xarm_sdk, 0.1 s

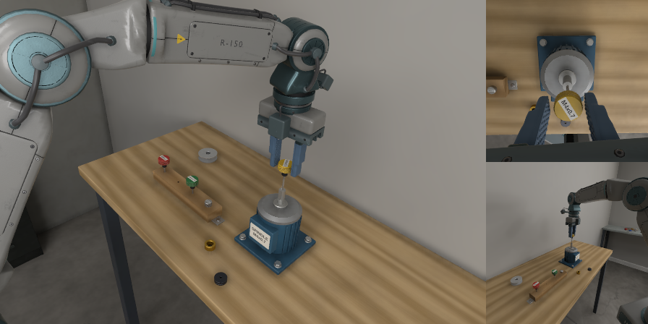R 288 -499 1069, 0 -2 -100, -76 -64 1, 38. Base. Camera -243 -315 1437, 82 -16 -55, -15 -99 5
arm.set_servo_cartesian([287.8, -498.7, 1068.8, 179.4, -1.2, -49.9])
arm.set_gripper_position(291)
base.move(0.0, 0.0, 0.0)

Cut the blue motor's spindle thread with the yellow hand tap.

arm.set_servo_cartesian([287.7, -498.7, 1068.9, 179.7, -1.2, -61.7])
arm.set_gripper_position(0)
